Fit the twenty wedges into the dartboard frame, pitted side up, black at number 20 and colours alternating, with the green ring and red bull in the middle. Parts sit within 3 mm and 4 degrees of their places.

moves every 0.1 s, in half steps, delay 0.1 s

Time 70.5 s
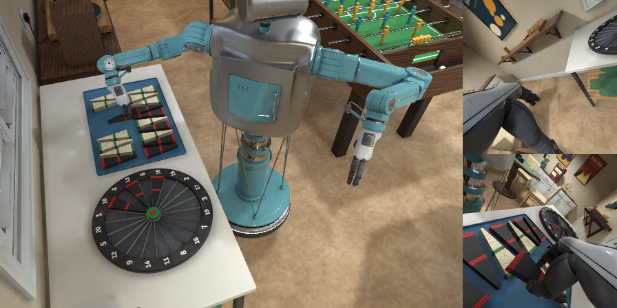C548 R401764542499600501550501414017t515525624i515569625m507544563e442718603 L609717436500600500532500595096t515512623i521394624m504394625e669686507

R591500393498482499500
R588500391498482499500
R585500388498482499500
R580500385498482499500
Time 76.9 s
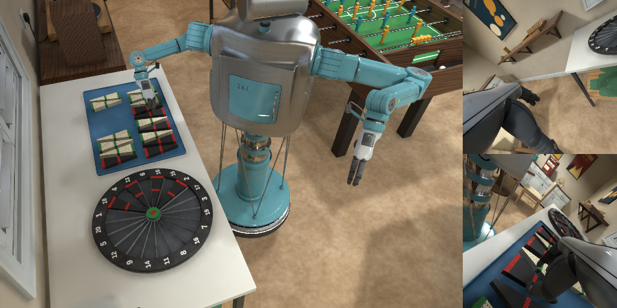C548 R421773565500600500537500407021t515522624i515572625m507543574e471715618 L609717436500600500532500595096t515512623i521394624m504394625e669686507

R500502500
hold
hold
hold
R500516500
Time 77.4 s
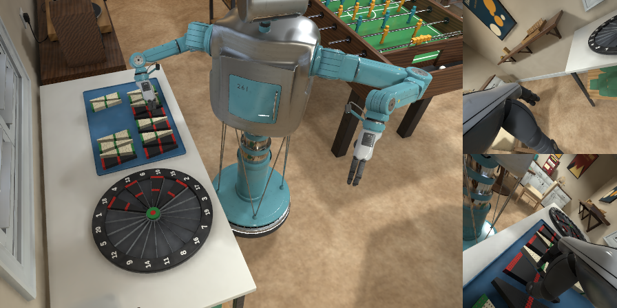C548 R421774565500600500537500407021t515522624i515572625m507543574e471715618 L609717436500600500532500595096t515512623i521394624m504394625e669686507

R500532497
R500526497
hold
hold
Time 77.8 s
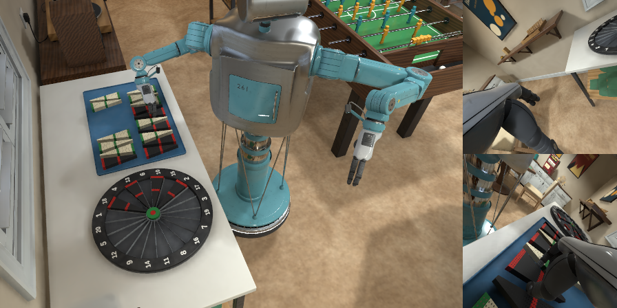C548 R421778565500600500537500407021t515522624i515572625m507543574e471717616 L609717436500600500532500595096t515512623i521394624m504394625e669686507

R500500500
Rt500502500i500497500
R500502500t500504500i500495500
Rt500504500
Rt500499500i500499500
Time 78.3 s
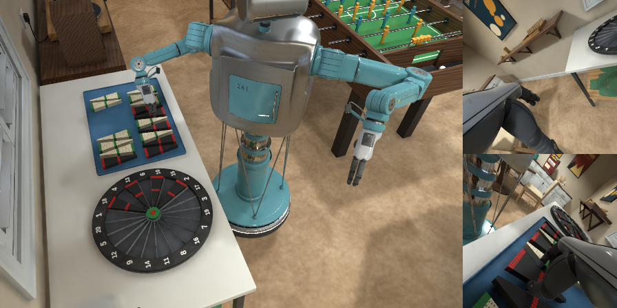C548 R421778565500600500537500407018t515524624i515570626m507543574e471717616 L609717436500600500532500595096t515512623i521394624m504394625e669686507

Rt500503499i500496499
Rt501507498i501492498m500500497
Rt501509498i501491498
Rm500500497
Rm500500497
Rm500500497
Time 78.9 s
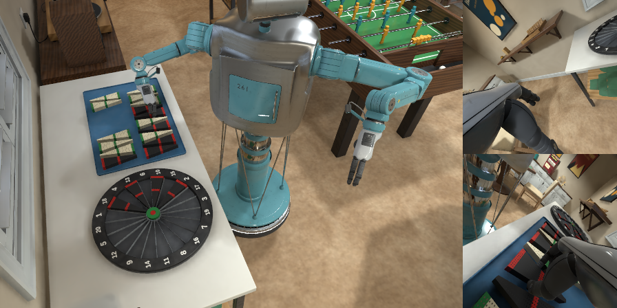C548 R421778565500600500537500407016t515525624i515568625m507543570e471717616 L609717436500600500532500595096t515512623i521394624m504394625e669686507

R500498500m500500497
R500486500
R500466497m500500497
R503440482
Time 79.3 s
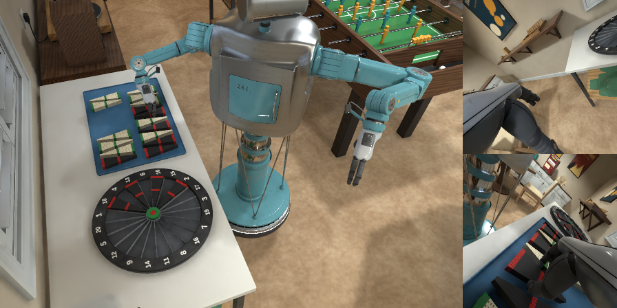C548 R421776565500600500537500407016t515525624i515568625m507544567e471717617 L609717436500600500532500595096t515512623i521394624m504394625e669686507

R508426459m500500497
R515446419
R524474383e461530472
R528492364m500501499
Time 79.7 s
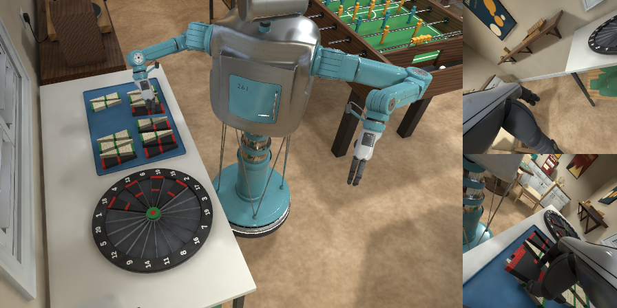C548 R424765552500600501537501407016t515525624i515568625m507544564e468715618 L609717436500600500532500595096t515512623i521394624m504394625e669686507

R532496362
R536498363
R538500364
R542500365e440544413
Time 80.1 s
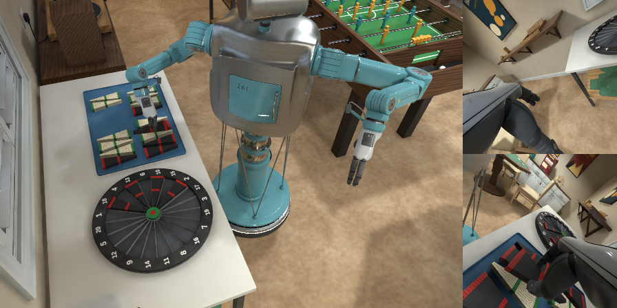C548 R430764523500600501537501407017t515525624i515568625m507545563e455723607 L609717436500600500532500595096t515512623i521394624m504394625e669686507

R545500364e446546401
R550498365e456544391
R552500369e468542382
R556500370e483540375
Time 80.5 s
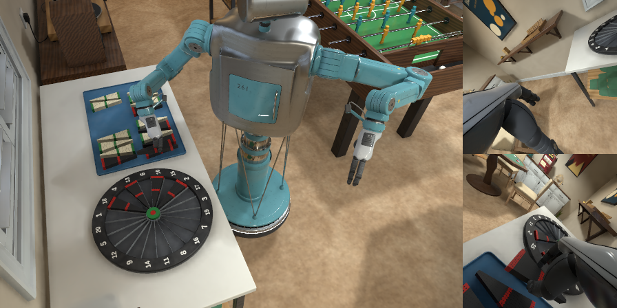C548 R440764495500600501537501407017t515525624i515568625m507545563e443732587 L609717436500600500532500595096t515512623i521394624m504394625e669686507

R559500369e499538370
R563500370e516530367
R567500373e529524370
R570500375
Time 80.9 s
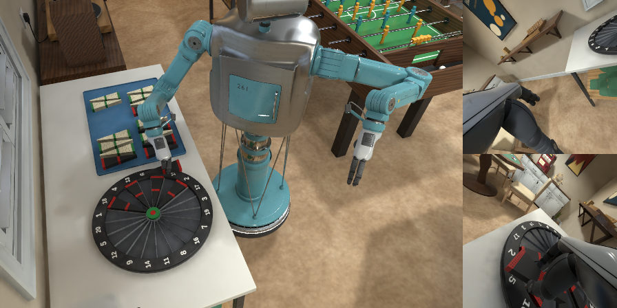C548 R452764468500600501536501407017t515525624i515568625m507545563e441739559 L609717435500600500532500595096t515512623i521394624m504394625e669686507

R572502379
R566508390
R556516410
R536526444
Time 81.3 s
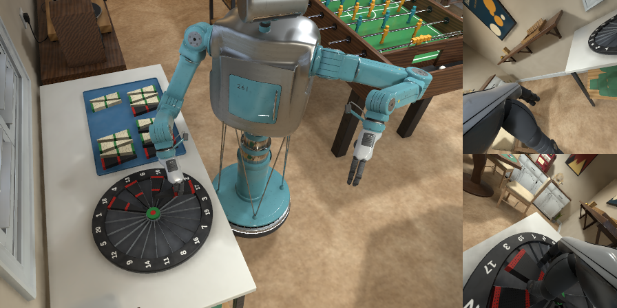C548 R465765444500600501536501407017t515525624i515568625m507545563e449741534 L609717435500600500532500595096t515512623i521394624m504394625e669686507

R517530477
R505522496
R503510500
hold
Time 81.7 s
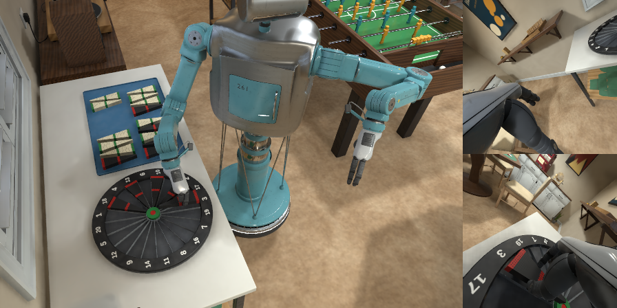C548 R469769439500600500536500407017t515525624i515568625m507545563e453740529 L609717436500600500532500595096t515512623i521394624m504394625e669686507

R500502500
hold
hold
hold
R501506498502502494500
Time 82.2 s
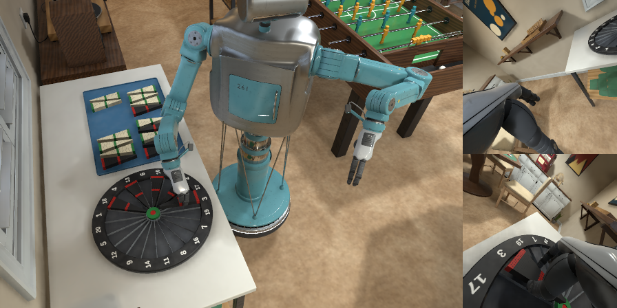C548 R469770439500600500537500407017t515525624i515568625m507545563e453741529 L609717436500600500532500595096t515512623i521394624m504394625e669686507

R501512498504500488500
R500518497503500490500
R497520498502500494500
R497516500501500498500
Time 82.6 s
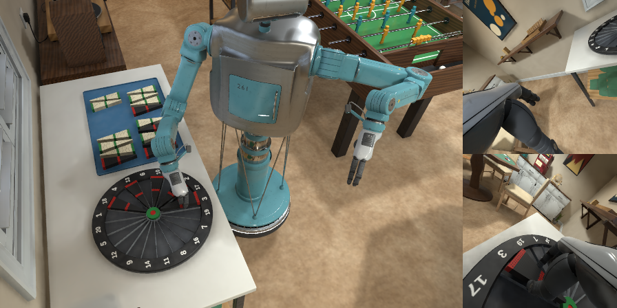C548 R469772438506600502536499407017t515525624i515568625m507545563e453741528 L609717436500600500532500595096t515512623i521394624m504394625e669686507

R498510499500500503500
R500514500497500508500
R503516500494500511500
R503510502496500509500
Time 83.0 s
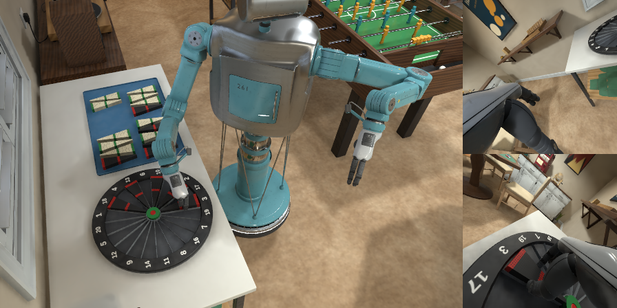C548 R469776438503600501536500407017t515525624i515568625m507545563e454741529 L609717435500600500532500595096t515512623i521394624m504394625e669686507

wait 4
R500502500t500504499i501496499
Rt501500500i500499500
Rt500499500i500501500
Rt500499500i500502500
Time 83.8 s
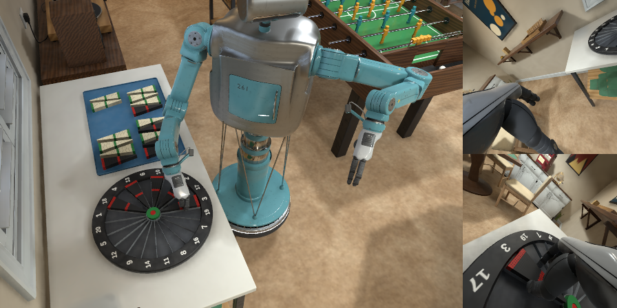C548 R469776438500600500536500407019t515523624i515569625m507545563e454742530 L609717436500600500532500595096t515512623i521394624m504394625e669686507

Rt500499500i500501500
R500498500
R500486500
R496470502
R480446520i500501500m500500501
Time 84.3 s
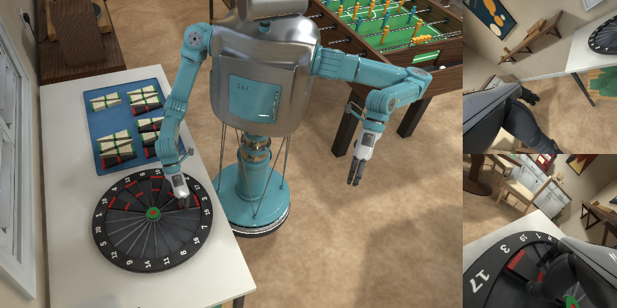C548 R469775438500600500536500407020t515523624i515571625m507545563e454741530 L609717436500600500532500595096t515512623i521394624m504394625e669686507

R459430542m500499505
R433434570t500499500m500500506e453492547
R410446592i500501500m500500506e442490572
R403456605m499500506e439486589
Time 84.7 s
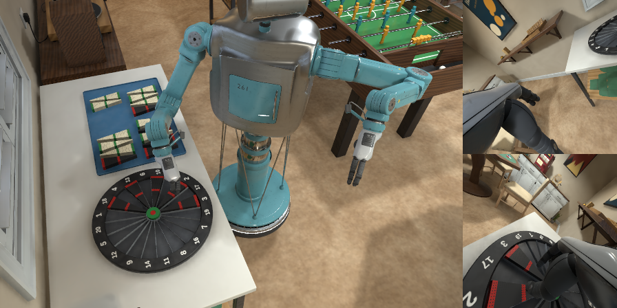C548 R458761449500600499536499407021t515522624i515572625m507544568e447740535 L609717435500600500532500595096t515512623i521394624m504394625e669686507

R407462610t500499501e446480597
R417470616503500500500m500500502e457478605
R427478620m500500502e470476612
R436490624e491478617
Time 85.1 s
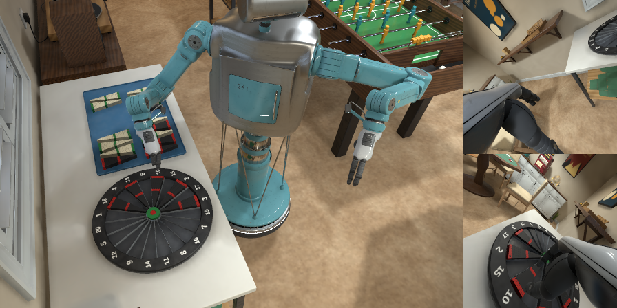C548 R440754473500600499536499407022t515521625i515573625m506544573e437737556 L609717436500600500532500595096t515512623i521394624m504394625e669686507

R446500627e511480620
R460510632e535482620
R469518636e555484618
R481526640e576484613
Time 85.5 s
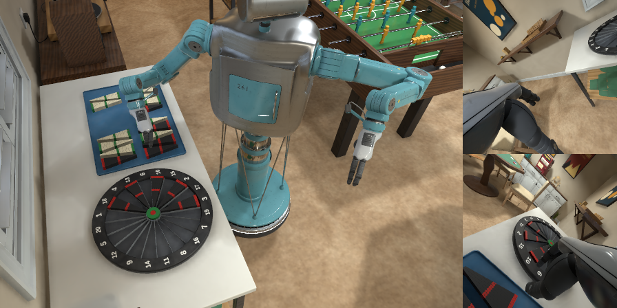C548 R430754500500600499536499407022t515521625i515573625m506543574e439733581 L609717436500600500532500595096t515512623i521394624m504394625e669686507

R489536643e592482605
R499542643
R504548637
R504552612502502501500
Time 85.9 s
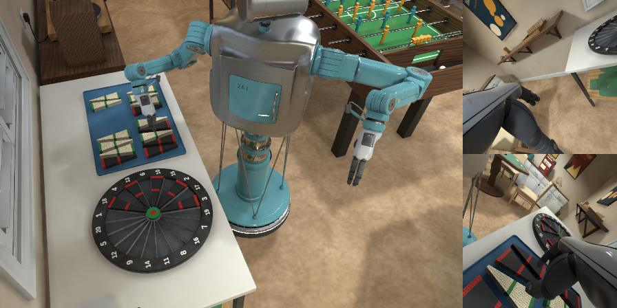C548 R429762529500600499536499407022t515521625i515573625m506543574e458729602 L609717436500600500532500595096t515512623i521394624m504394625e669686507

R502554581
R501548543
R498538516
R499522502
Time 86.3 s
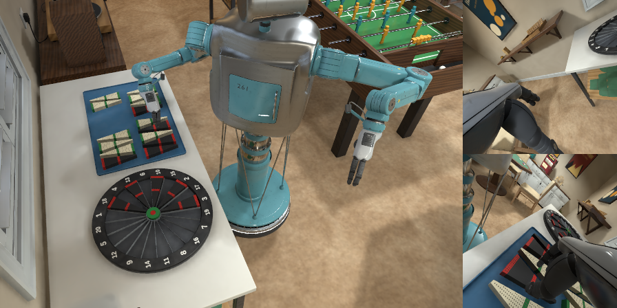C548 R430772543500600500536500407022t515521625i515573625m506543574e472725610 L609717436500600500532500595096t515512623i521394624m504394625e669686507

R500508500
hold
hold
hold
R501516498500498500500
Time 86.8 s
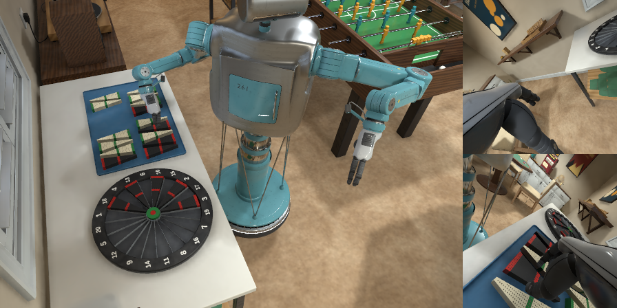C548 R430774544500600500535500406022t515521625i515573625m506543574e472725610 L609717436500600500532500595096t515512623i521394624m504394625e669686507

R501532498
R501526498
hold
hold
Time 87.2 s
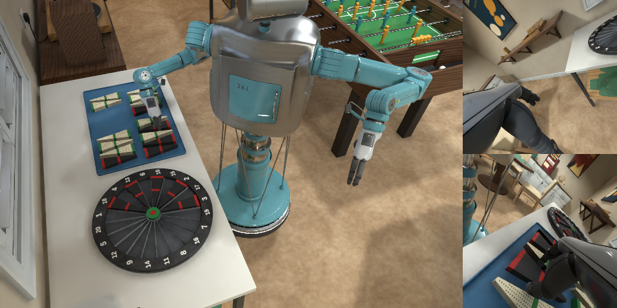C548 R430778543500600500536500407022t515521625i515573625m506543574e472727609 L609717436500600500532500595096t515512623i521394624m504394625e669686507

hold
Rt500506500i500495500
R500502500
Rt500506500i500495500
Rt500503499i500498499
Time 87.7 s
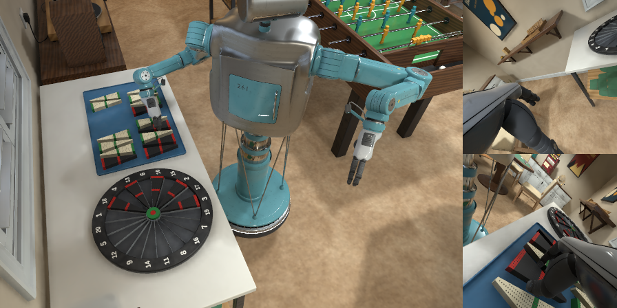C548 R430778543500600500536500407017t515524625i515570626m506543574e472727609 L609717436500600500532500595096t515512623i521394624m504394625e669686507

Rt501506498i501494498m500500498
Rt501510497i501491498m500500497
Rm500500497
Rm500500497
Rt500508498m500500497
R500498500m500500497
R500486500
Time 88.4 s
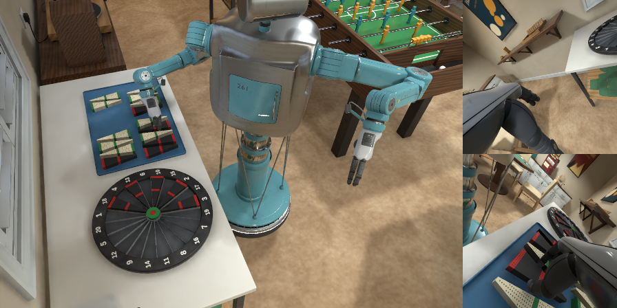C548 R430778543500600500536500407016t515526624i515570625m506544569e472727609 L609717436500600500532500595096t515512623i521394624m504394625e669686507

R500468497m500500497e496498502
R502442484
R508428466500502500500m500500497
R524444431500506500500
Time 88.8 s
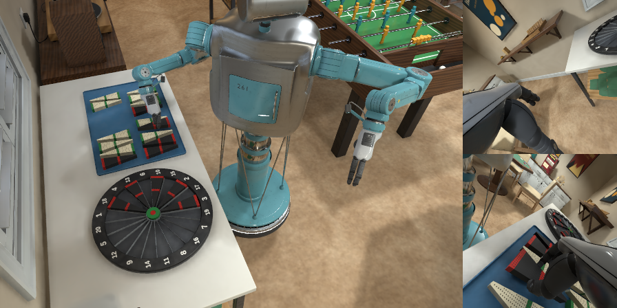C548 R430772542500600500536500407016t515526624i515570625m506544566e471726609 L609717436500600500532500595096t515512623i521394624m504394625e669686507

R539472397500510500500m500501498
R546490377498512499500e469548437
R547496373498514499500e471556421
R549498372500514500500e476556408
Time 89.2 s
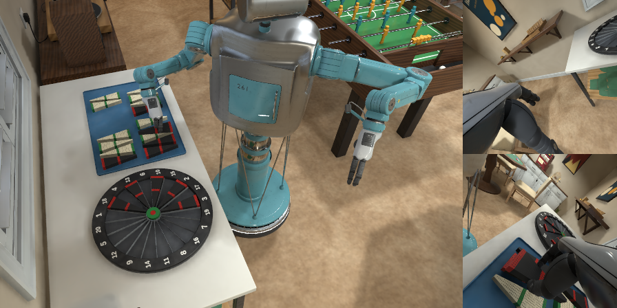C548 R437764523500600500530500405016t515526624i515570625m506544564e464731602 L609717436500600500532500595096t515512623i521394624m504394625e669686507

R549498372500514500500e482554397
R548498371498516499500e491550387
R548500371498518499500e503544381
R546500370498518499500e514536376
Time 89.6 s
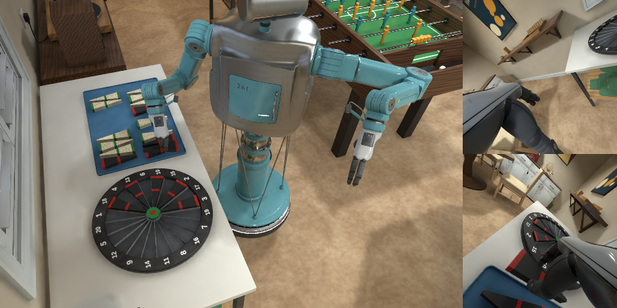C548 R446764496500600501520501402016t515526624i515570625m506545563e460743580 L609717436500600500532500595096t515512623i521394624m504394625e669686507

R544500369497520500500
R544500369499520502500e508512382
R542500369500522500500e490496388
R539500370500522500500e485484389
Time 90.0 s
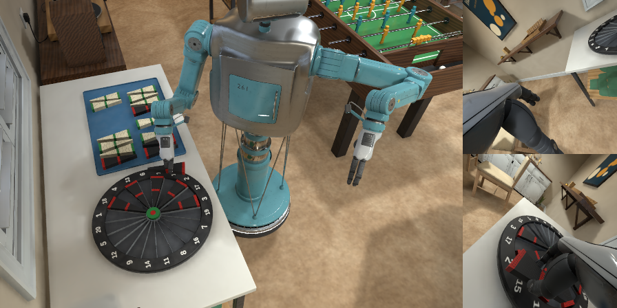C548 R456764468500600500505500400016t515526624i515570625m506545563e462748554 L609717436500600500532500595096t515512623i521394624m504394625e669686507

R540500368498524499500e479474390
R542502369498524499500e485466389
R540504375498524499500e489456393
R537510388497522500500e491452404
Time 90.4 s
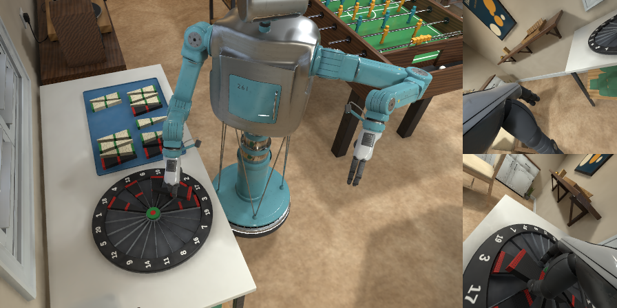C548 R463764440500600501488501401016t515526624i515570625m506545563e458743530 L609717436500600500532500595096t515512623i521394624m504394625e669686507

R532518409497520500500e493454422
R519528447498512499500e492468454
R508530479e487484483
R502522497e488496499
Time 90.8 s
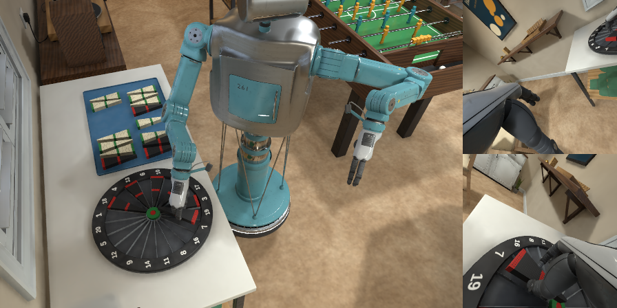C548 R470766421499600500475500403016t515526624i515570625m506545563e456734514 L609717435500600500532500595096t515512623i521394624m504394625e669686507

hold
R500502500
hold
R499502502
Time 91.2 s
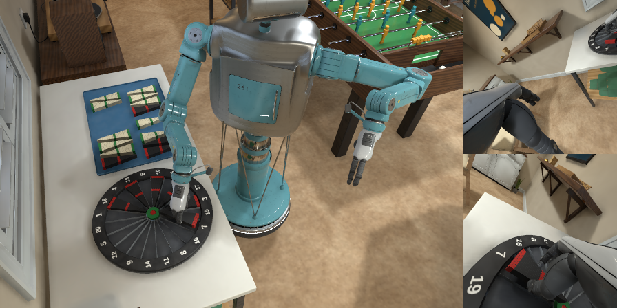C548 R470769421500600500475500403016t515526624i515570625m506545563e454733514 L609717436500600500532500595096t515512623i521394624m504394625e669686507

hold
hold
hold
R503506500499502494500
R503514500497502490500
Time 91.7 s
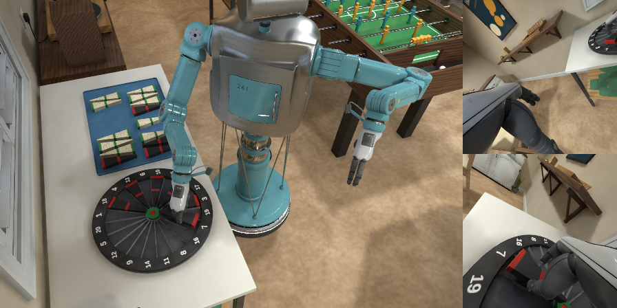C548 R470769421500600500475500403016t515526624i515570625m506545563e454733514 L609717436500600500532500595096t515512623i521394624m504394625e669686507

R502520501497502490500
R497520500498502493500
R497516500
R497512500500500503500
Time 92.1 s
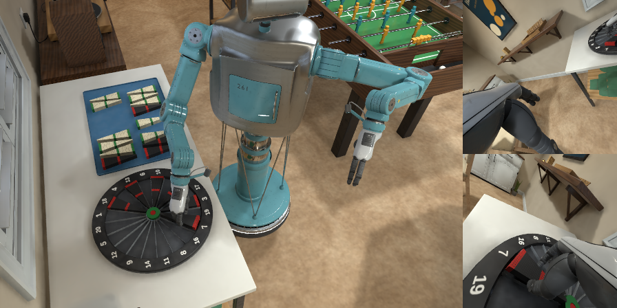C548 R470773421506600498473500404016t515526624i515570625m506545563e455735516 L609717436500600500532500595096t515512623i521394624m504394625e669686507

R500512500501498508500
R504514498503500512500
R503510500
R502504501500500503500
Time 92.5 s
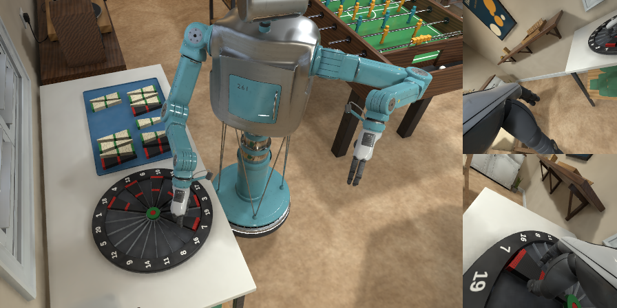C548 R470776421501600499473500404016t515526624i515570625m506545563e456735515 L609717436500600500532500595096t515512623i521394624m504394625e669686507

hold
R500500500
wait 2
Rt501504499i501495499
R500502500t500501500i500499500
Rt500499500i500501500
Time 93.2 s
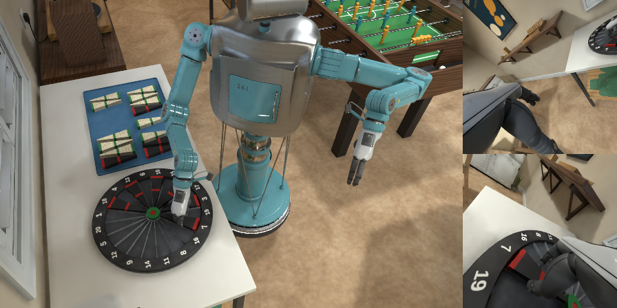C548 R470776421500600499474499404017t515525624i515570625m506545563e456735515 L609717436500600500532500595096t515512623i521394624m504394625e669686507

Rt500499500i500502500
Rt500499500
R500498500i500501500
R500486500
R498468503500502500500
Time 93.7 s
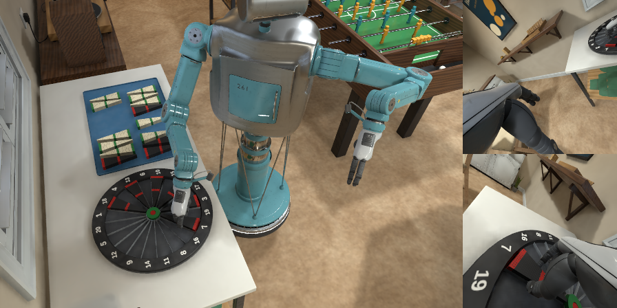C548 R470776421500600499474499404020t515523624i515572625m506545563e456735515 L609717436500600500532500595096t515512623i521394624m504394625e669686507

R483448523500512500500t500499500m500499502
R464436548500526500500t500498500m500499506
R442446579502544501500
R428460601502558501500m500500506
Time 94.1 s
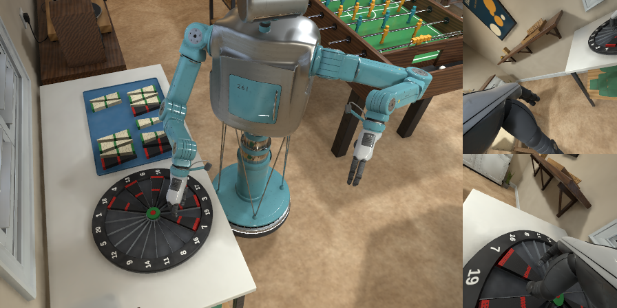C548 R465765428500600499461499408020t515522624i515572625m506543567e454735518 L609717436500600500532500595096t515512623i521394624m504394625e669686507

R421470613501564498500m500500505
R417472616501566498500m500499503e477516565
R417476616502566501500m500500502e478510561
R417478616503566502500
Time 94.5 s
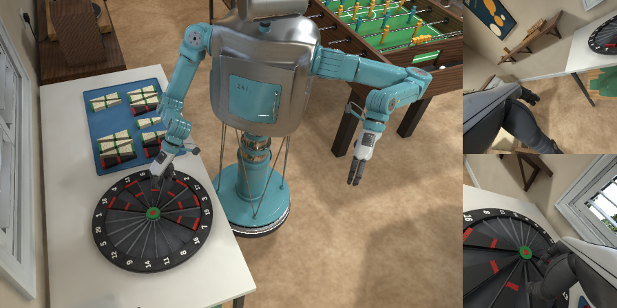C548 R449758451500600498425499434021t515522624i515572625m506543573e449740531 L609717436500600500532500595096t515512623i521394624m504394625e669686507

R420480612503562500500m500501501
R422480606502560501500e550532544
R419484609502560501500m500500501e607548529
R419492617503560500500e614540517
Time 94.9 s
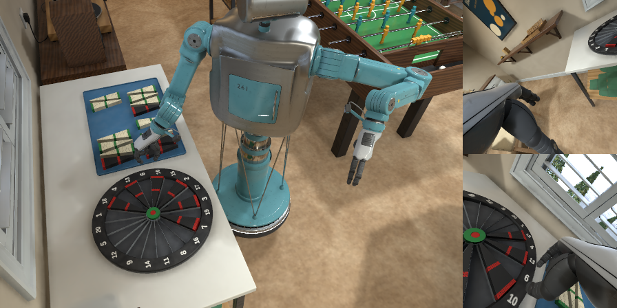C548 R432754474500600498404499473021t515522624i515572625m506544574e450743543 L609717436500600500532500595096t515512623i521394624m504394625e669686507

R418496621504558501500e577520514
R417500620504556501500e543510512
R416502617504554501500e517504515
R419504617503554502500e497502518
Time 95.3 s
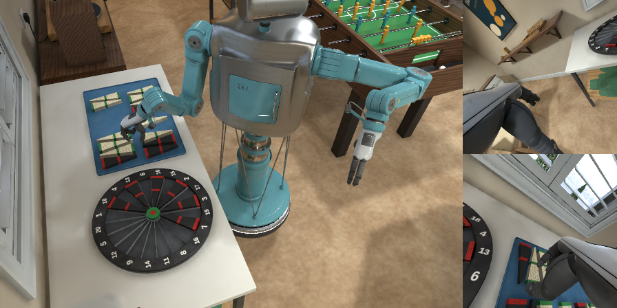C548 R415753499501600499401501514021t515522624i515572625m506543574e468749546 L609717436500600500532500595096t515512623i521394624m504394625e669686507

R419508617503552502500e485500524
R417512616502550501500e477498525
R415514616502548501500
R416516617502546501500
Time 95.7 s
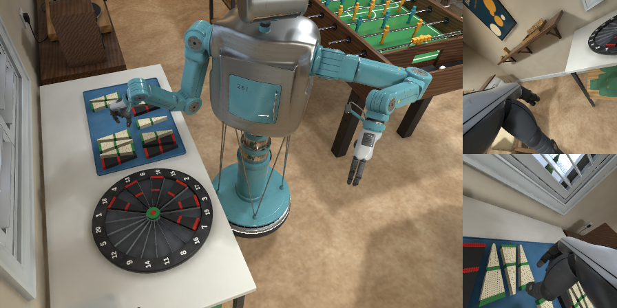C548 R399754524500600499413501549021t515522624i515572625m506543574e465749551 L609717436500600500532500595096t515512623i521394624m504394625e669686507

R417520616502544501500
R417524616502542501500
R416526617502542501500e460486500
R416528617502542501500e454482498
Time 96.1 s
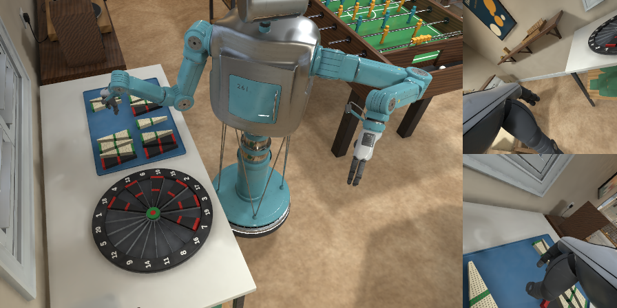C548 R382759548500600499432501573021t515522624i515572625m506543574e458747555 L609717436500600500532500595096t515512623i521394624m504394625e669686507

R419530614502540501500
R422532609502538501500
R435538591502532501500
R452544569502526501500
